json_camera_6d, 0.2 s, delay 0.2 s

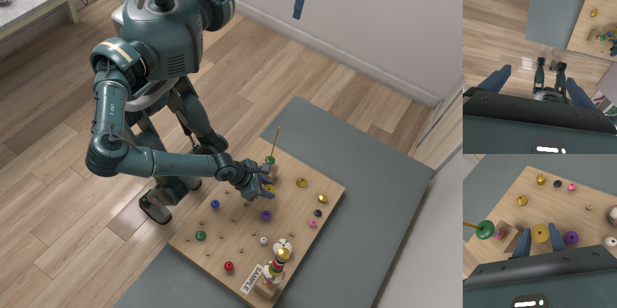R 114 106 1185, 65 34 68, 14 82 -55, 34. L 216 -427 1118, -7 57 82, -57 65 -50, 110. Base. Camera 1118, 7 -57 -82
{"right": {"position": [0.114, 0.106, 1.185], "rotation": [0.749, -0.449, -0.487, 0.139, 0.825, -0.548], "gripper": 0.034}, "left": {"position": [0.216, -0.427, 1.118], "rotation": [0.817, 0.507, -0.276, -0.572, 0.651, -0.499], "gripper": 0.110}, "base": [0.000, 0.000, 0.000]}

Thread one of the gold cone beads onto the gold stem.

{"right": {"position": [0.087, 0.044, 1.123], "rotation": [0.755, -0.355, -0.551, -0.024, 0.826, -0.564], "gripper": 0.032}, "left": {"position": [0.216, -0.427, 1.118], "rotation": [0.817, 0.506, -0.277, -0.572, 0.651, -0.499], "gripper": 0.110}, "base": [0.000, 0.000, 0.000]}
